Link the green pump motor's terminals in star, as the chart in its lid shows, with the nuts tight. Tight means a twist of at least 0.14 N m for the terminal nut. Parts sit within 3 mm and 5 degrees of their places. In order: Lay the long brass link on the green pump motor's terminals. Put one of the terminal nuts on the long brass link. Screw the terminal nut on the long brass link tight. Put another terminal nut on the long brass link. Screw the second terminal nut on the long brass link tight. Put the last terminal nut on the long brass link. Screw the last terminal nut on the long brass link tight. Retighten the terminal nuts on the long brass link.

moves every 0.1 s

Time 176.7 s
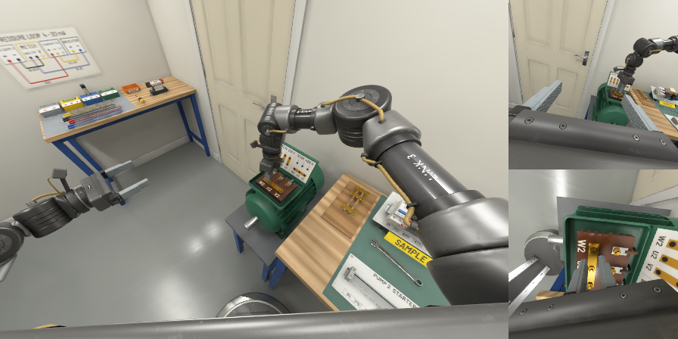C548 R513642373500600499545501589021e556547335 L409597341568507573574496432110e359609229

R489512512501502500500
R496515505
R499514502
R501509500
hold
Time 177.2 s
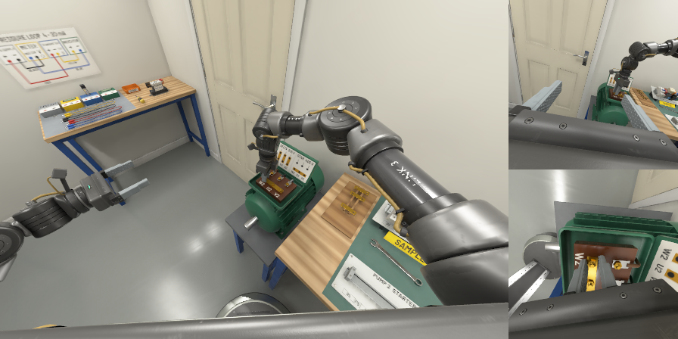C548 R511648375500600500546500589021e550552334 L409597341568507573574496432110e359609229

hold
hold
hold
R500501500500500500479
hold
hold
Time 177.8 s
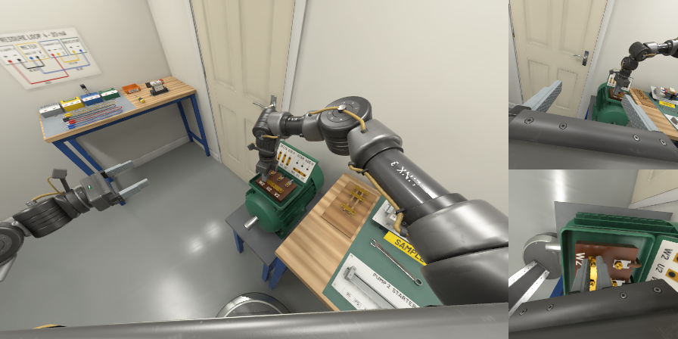C547 R511648375500600500546500589012e550552335 L409597341568507573574496432110e359609230

R501501501
R501501501500507500500
R501501501500519500500
R501501501500523500500
R501501501500515500500
